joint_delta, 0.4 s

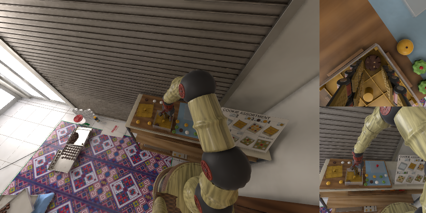R joints -24 24 36 92 -9 27 71, 529 191 53, 5 -5 -100, -63 -77 1, 36. Torso joints 301. Base. Camera 36 183 945, 56 9 -83, 15 -99 -1

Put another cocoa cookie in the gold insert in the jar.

R500483493509505514495499 B500500500
